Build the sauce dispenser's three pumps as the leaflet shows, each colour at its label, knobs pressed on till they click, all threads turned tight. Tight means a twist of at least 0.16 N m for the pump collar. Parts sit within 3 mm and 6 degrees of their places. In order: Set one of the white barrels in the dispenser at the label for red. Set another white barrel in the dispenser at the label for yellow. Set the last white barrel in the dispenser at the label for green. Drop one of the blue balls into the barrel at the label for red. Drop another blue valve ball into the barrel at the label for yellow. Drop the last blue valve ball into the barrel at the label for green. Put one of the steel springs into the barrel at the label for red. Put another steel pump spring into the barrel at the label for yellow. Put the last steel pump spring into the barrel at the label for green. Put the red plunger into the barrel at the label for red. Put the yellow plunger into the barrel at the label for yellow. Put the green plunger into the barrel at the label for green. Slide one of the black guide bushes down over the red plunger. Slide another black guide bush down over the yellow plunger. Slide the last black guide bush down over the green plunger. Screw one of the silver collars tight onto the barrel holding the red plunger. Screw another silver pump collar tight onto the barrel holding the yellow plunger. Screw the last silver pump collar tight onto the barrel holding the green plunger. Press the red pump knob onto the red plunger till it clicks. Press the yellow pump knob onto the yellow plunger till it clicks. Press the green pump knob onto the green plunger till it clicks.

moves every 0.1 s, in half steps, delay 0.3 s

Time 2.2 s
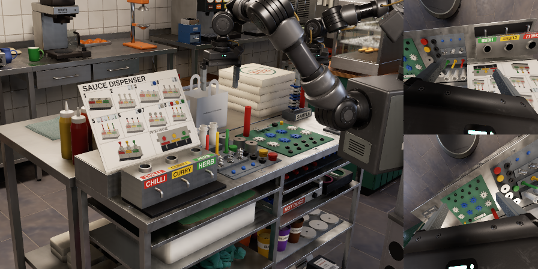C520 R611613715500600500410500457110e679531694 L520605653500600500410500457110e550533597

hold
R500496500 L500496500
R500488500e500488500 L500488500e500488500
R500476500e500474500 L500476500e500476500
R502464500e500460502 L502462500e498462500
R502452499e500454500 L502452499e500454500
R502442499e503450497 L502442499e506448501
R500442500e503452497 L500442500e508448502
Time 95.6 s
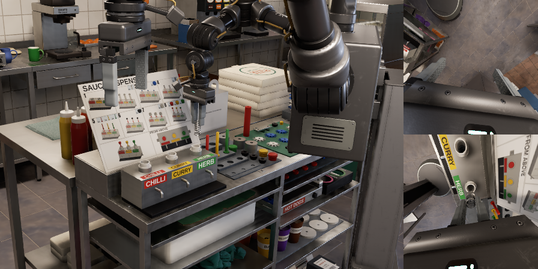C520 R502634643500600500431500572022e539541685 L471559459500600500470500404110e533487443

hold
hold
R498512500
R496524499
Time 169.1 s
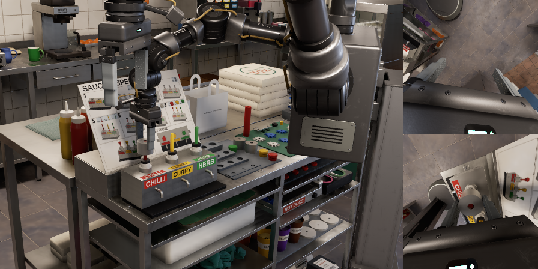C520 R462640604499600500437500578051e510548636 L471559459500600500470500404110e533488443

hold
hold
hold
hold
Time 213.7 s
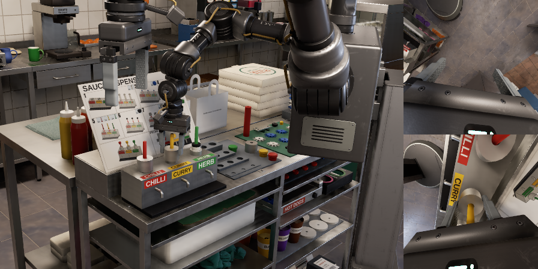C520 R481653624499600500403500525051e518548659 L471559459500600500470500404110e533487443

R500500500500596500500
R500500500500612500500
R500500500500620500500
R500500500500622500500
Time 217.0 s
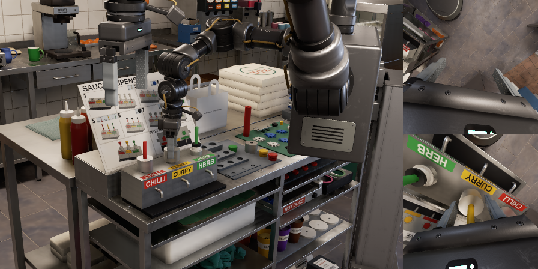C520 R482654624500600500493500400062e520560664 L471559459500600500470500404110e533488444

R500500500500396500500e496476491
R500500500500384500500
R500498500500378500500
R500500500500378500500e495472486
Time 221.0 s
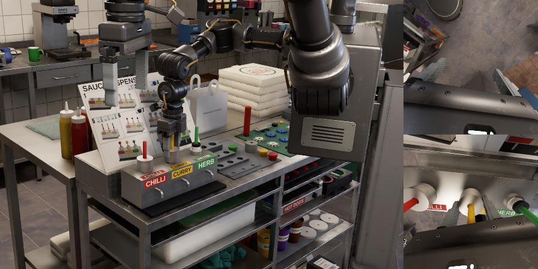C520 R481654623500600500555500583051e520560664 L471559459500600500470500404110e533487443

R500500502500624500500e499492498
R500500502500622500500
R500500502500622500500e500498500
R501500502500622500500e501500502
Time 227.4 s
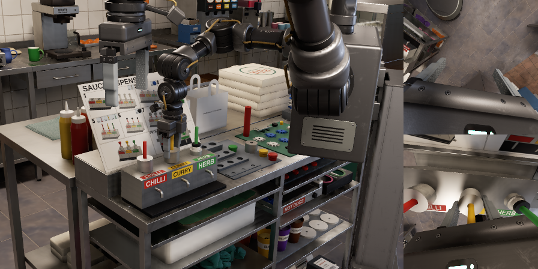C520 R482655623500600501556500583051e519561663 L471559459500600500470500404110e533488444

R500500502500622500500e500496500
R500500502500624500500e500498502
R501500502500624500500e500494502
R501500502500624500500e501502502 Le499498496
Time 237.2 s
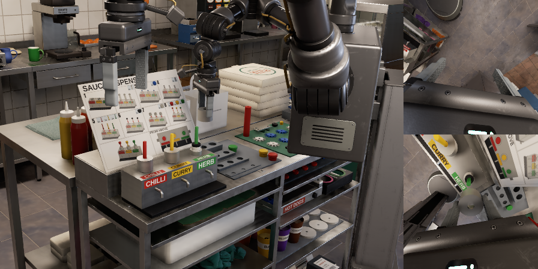C520 R508625646500600500460500592051e545534689 L471559459500600500470500404110e533488443

R465544485
R468554488500500502500
R480556491
R492550498
R502536500
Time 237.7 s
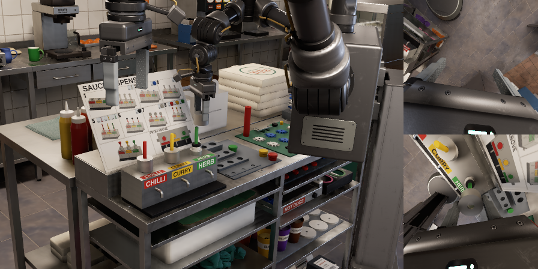C520 R504630644500600500460500592051e541538686 L471559459500600500470500404110e533487443

R504524501
R500512500
hold
hold
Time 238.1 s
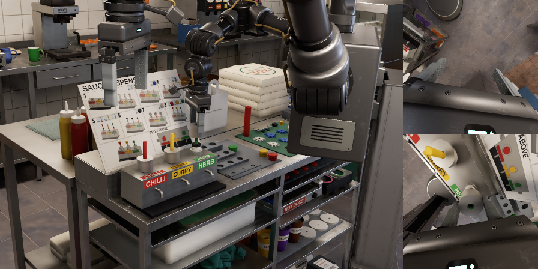C520 R501640643500600500460500592051e537545685 L471559459500600500470500404110e533488443

hold
hold
hold
hold
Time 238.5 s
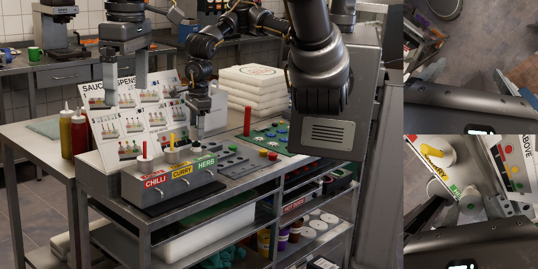C520 R501641643499600500460500592051e537546685 L471559459500600500470500404110e533488443

R502498500
hold
hold
hold
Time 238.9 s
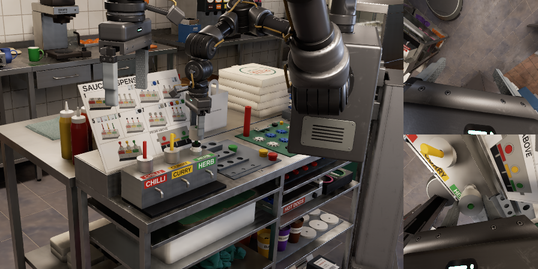C520 R502641643499600500460500592051e537546685 L471559459500600500470500404110e533488443

R502502500500488500500
R502504500500474500500
R500508500500450500500e497494495
R500510498500430500500e496492493
R500514498500414500500
R500516498500406500500
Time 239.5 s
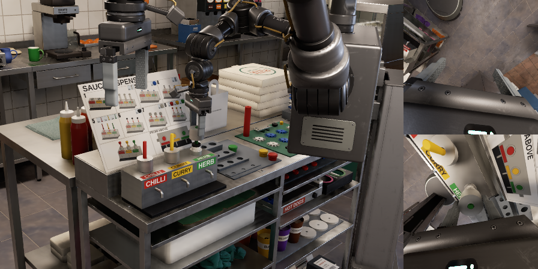C520 R502642643500600500453500588051e537546685 L471559459500600500470500404110e533488443

R498518500500402500500
R500516500500402500500
R500512500500402500500e494492492
R500508500500402500500
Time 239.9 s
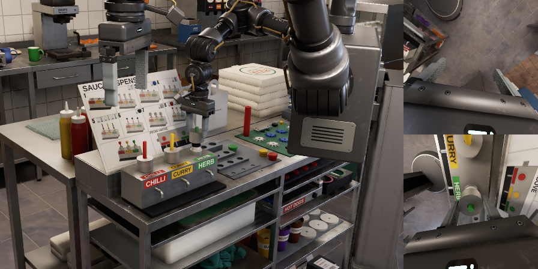C520 R502644643500600500415500552051e536545684 L471559459500600500470500404110e533488444

R498510500500410500500
R500518500500422500500
R500520500500446500500
R500518500500468500500
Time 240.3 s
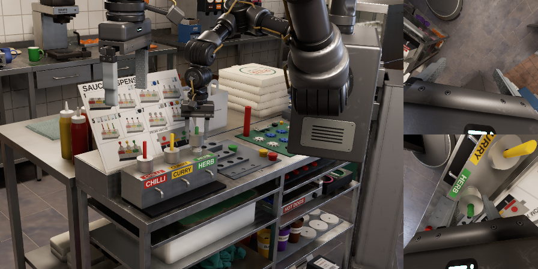C520 R502647643500600500401500488051e535545682 L471559460500600500470500404110e533488443

R500516500
R502516500500496500500
hold
R502504500
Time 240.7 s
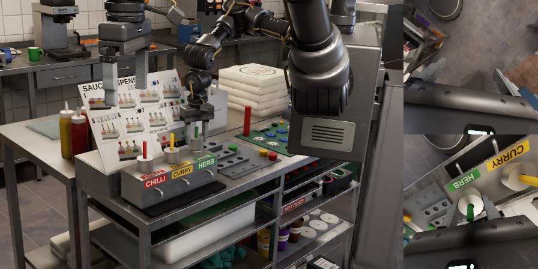C520 R501650643500600500413500451051e534546681 L471559459500600500470500404110e533488443

hold
hold
R502502500500532500500
R502502500500566500500
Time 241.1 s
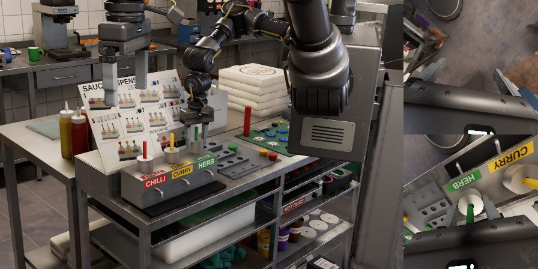C520 R501652642500600500414500449051e533548681 L471559459500600500470500404110e533488443

R502502500500600500500e504510507
R502502500500618500500
R502502500500630500500
R502502500500632500500
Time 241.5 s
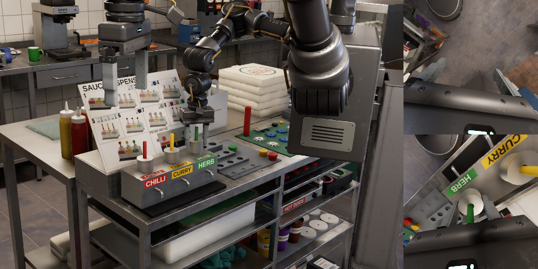C520 R501652642500600500403500474051e534548682 L471559459500600500470500404110e533488443

R502502500500632500500
R502502500500634500500e503514505
R502502500500634500500
R502502500500632500500
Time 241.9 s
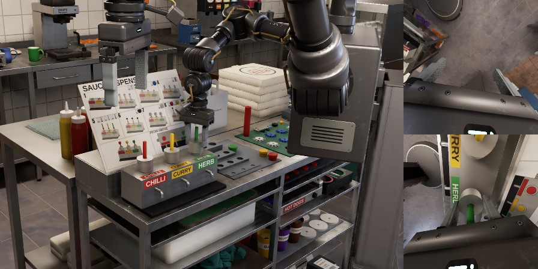C520 R501653642500600500416500555051e534552683 L471559459500600500470500404110e533488443

R502502500500632500500
R502502500500634500500
R502502500500634500500e503516505
R502502500500632500500
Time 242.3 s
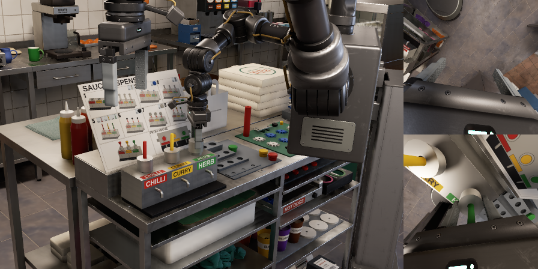C520 R501653642500600500489500599051e535555684 L471559459500600500470500404110e533488443

R502502500500632500500
R502502500500630500500e501514502 Le500500500
R500502500500632500500e497494497
R500502500500632500500
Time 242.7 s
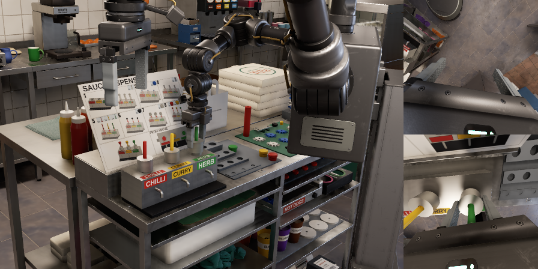C520 R501653643500600500570500571051e536558685 L471559459500600500470500404110e533488443

R500502500500630500500e500502500
R500502500500632500500e501508502
R500502500500632500500e499496498
R502502500500632500500
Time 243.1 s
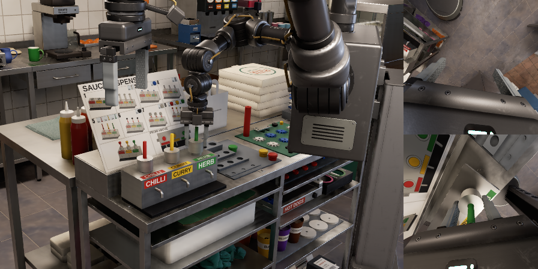C520 R501653643500600500600500492051e536559685 L471559459500600500471500404110e533487443

R502502500500630500500e501504502
R500502500500626500500
R500502500500596500500
R500502500500562500500
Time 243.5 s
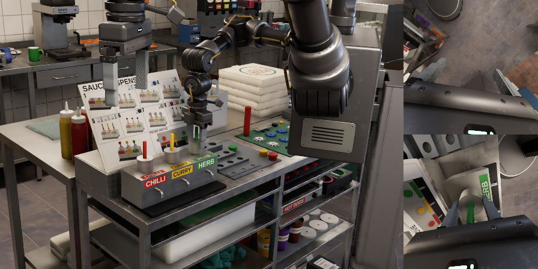C520 R501653643500600500557500418051e536559685 L471559459500600500471500404110e533488444

R500502500500528500500
hold
R500502500500502500500
hold
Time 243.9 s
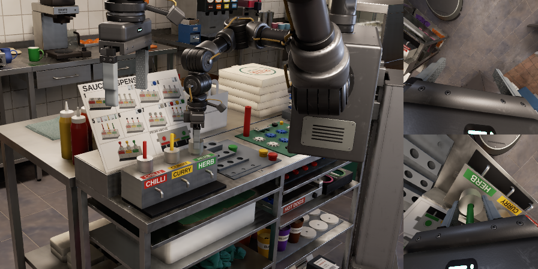C520 R501653642500600500502500400051e536561686 L471559459500600500470500404110e533488443

hold
R500500500
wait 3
R500500500500500500500
hold
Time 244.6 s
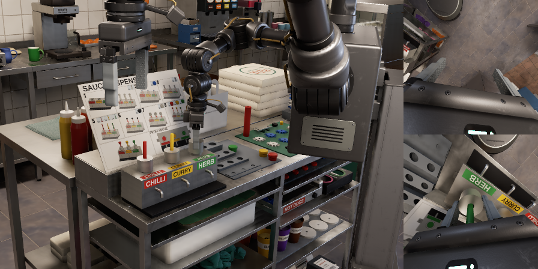C520 R501653642500600500500500400051e536561686 L471559459500600500470500404110e533487443

hold
hold
R500500500500500500511
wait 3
R500500500500492500500
R502500500500466500500e495474495
R502500500500436500500
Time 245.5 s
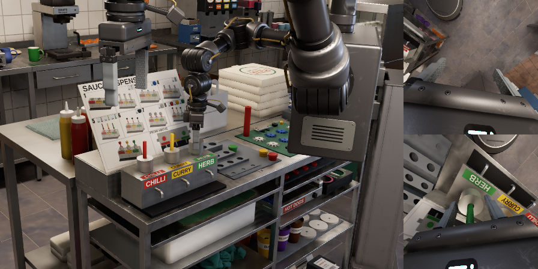C520 R501653642500600500500500400062e536561686 L471559459500600500470500404110e533487443

R500500500500408500500
R500500498500390500500e495482495
R500500500500382500500
R500500500500378500500
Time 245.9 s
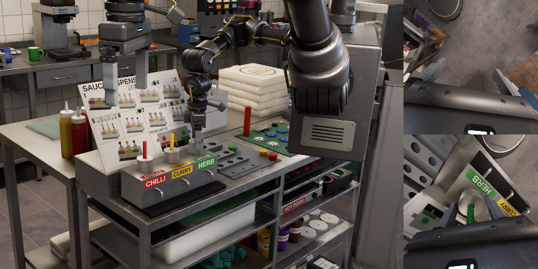C520 R501653643500600500520500402062e536558685 L471559459500600500470500404110e533488443

R502502500500380500500
R500498500500380500500
R500498500500378500500
R500500500500378500500
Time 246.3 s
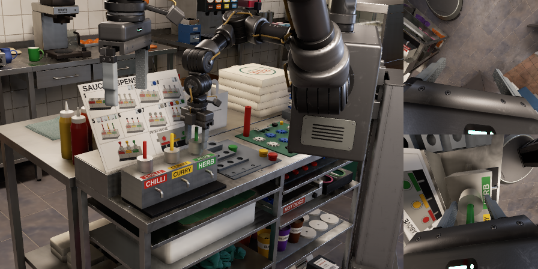C520 R502653642500600501582500443062e535555684 L471559459500600500471500404110e533487443

R500500500500380500500
R500500500500380500500
R500500500500378500500e496482493
R500500500500380500500
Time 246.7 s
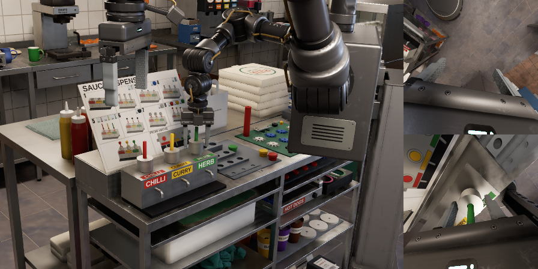C520 R501653642500600500598500521062e534553683 L471559459500600500470500404110e533487443

R500500500500378500500
R500498500500380500500e498480493
R500498500500380500500
R500500500500380500500
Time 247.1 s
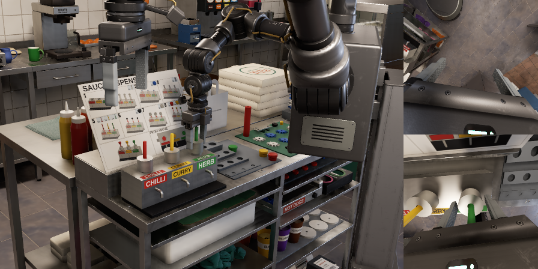C520 R501653642500600500552500585062e533551682 L471559459500600500470500404110e533487443

R500500500500380500500e503500505
R500500500500380500500e506510510
R501500502500380500500
R500500502500386500500
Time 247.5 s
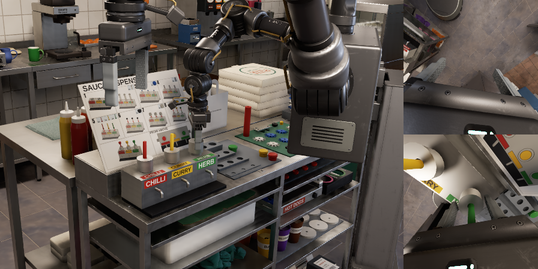C520 R501653642500600500474500597062e533547680 L471559459500600500470500404110e533488443

R500500500500414500500
R500500498500446500485e500504502
R500500498500476500500
hold
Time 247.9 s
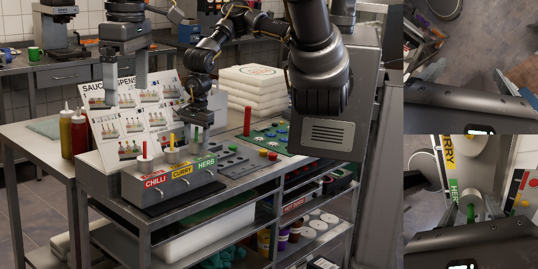C520 R501653643500600500413500548062e533548681 L471559459500600500470500404110e533488443

hold
hold
hold
R502500500500506500495
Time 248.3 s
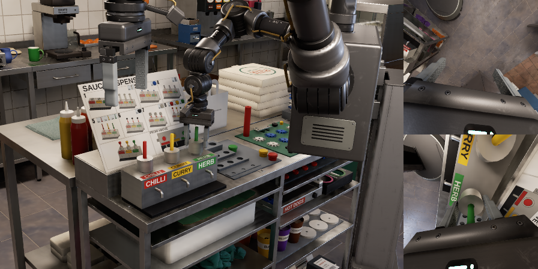C520 R501653642500600500403500526052e533548681 L471559459500600500471500404110e533487443

R502500500498532500500
R502500500498562500500
R502500500500594500500
R502500500500612500500
R502500500500620500500e503514505
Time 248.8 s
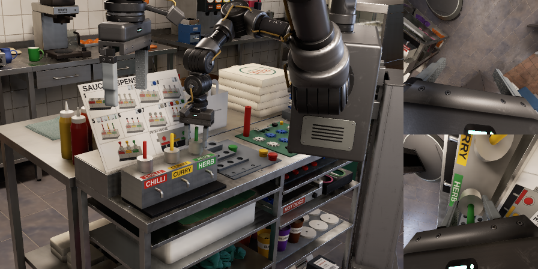C520 R501653642500600500405500532051e533549682 L471559459500600500470500404110e533487443

R502500500500620500500
R502500500500624500500
R502500500500624500500
R502500500498622500500e503516503
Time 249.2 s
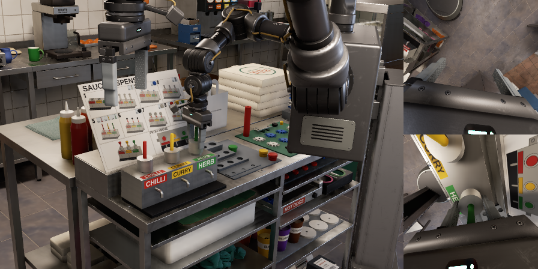C520 R501653642499600500448500585051e534552683 L471559459500600500470500404110e533487443

R502500500500622500500
R502500500500622500500
R502500500500622500500e503514505
R502500499500622500500
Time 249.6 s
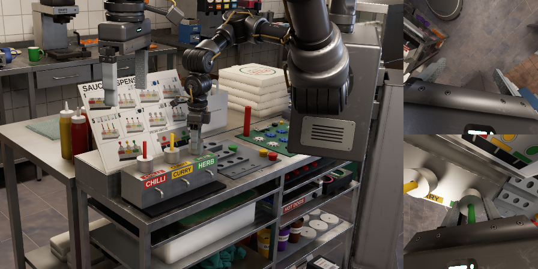C520 R501653643500600500528500596051e535555684 L471559459500600500470500404110e533487443

R502500499500622500500
R502500499500622500500e503514505
R502500499500622500500e501506502
R502500499500622500500e498490500
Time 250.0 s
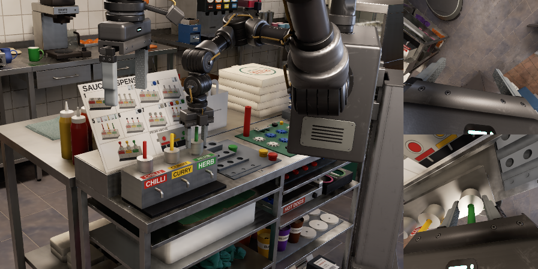C520 R501654643500600501590500544051e535558685 L471559459500600500470500404110e533487443

R500500498500622500500
R500500498500624500500
R500500500500624500500e503510505
R500500500500622500500e500494500
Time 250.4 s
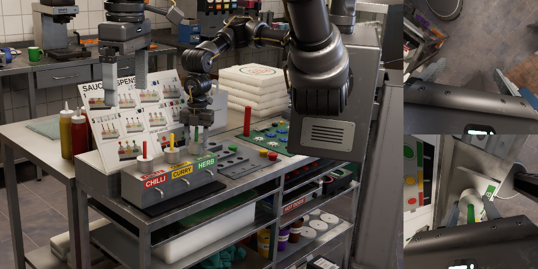C520 R501654643500600500594500465051e536559685 L471559459500600500470500404110e533488443

R500500500500614500500e499488498
R500500500500588500500
R500500500500554500500
R500500500500526500500
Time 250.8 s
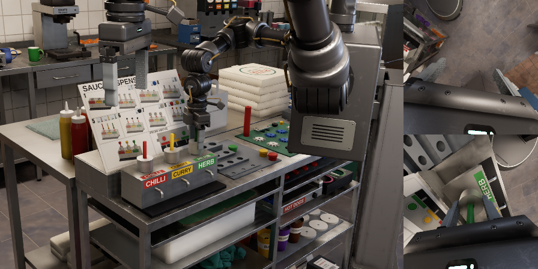C520 R501654643501600500538500408051e536560685 L471559459500600500470500404110e533487443

hold
hold
R500500500500500500511
hold
